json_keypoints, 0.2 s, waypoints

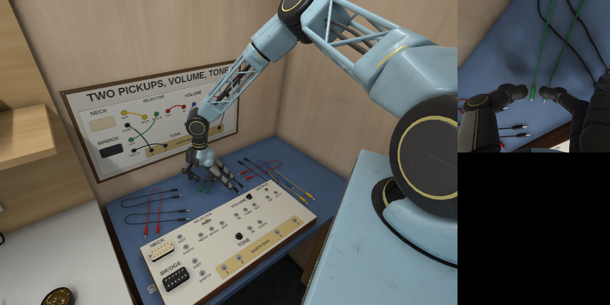R 680 -233 31, 0 0 -100, -91 -41 0, 19, tips 0 -23 158, 30 123 159, 0 20 160, -30 125 157. Base. Camera 182 341 724, 44 -68 -59, -84 -55 2
{"arm": {"points": [679.8, -233.4, 150.8, 698.0, -225.2, 30.8, 662.3, -241.4, 30.7], "thumb": [0.0, -22.6, 157.8], "index": [30.3, 122.5, 159.0], "middle": [0.0, 19.9, 160.2], "ring": [-30.3, 125.0, 156.6]}, "base": [0.0, 0.0, 0.000]}

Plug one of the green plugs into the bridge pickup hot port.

{"arm": {"points": [679.1, -231.4, 148.1, 697.5, -222.8, 28.1, 661.5, -239.9, 28.0], "thumb": [0.0, -22.1, 157.6], "index": [30.3, 125.3, 156.6], "middle": [0.0, 20.4, 159.7], "ring": [-30.3, 125.1, 156.5]}}
